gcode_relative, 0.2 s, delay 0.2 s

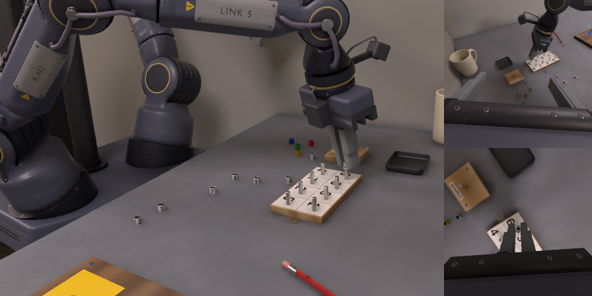R 564 85 47, 10 24 -97, 92 -38 0, 9. L 358 240 215, 81 -34 -47, -43 -90 -10, 110. Camera 858 -542 318, -62 71 -34, 76 64 -6

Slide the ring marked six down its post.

T1 G91 G1 X0.1 Y0.0 Z-7.0 A0.0 B0.0 C0.0 S6.0
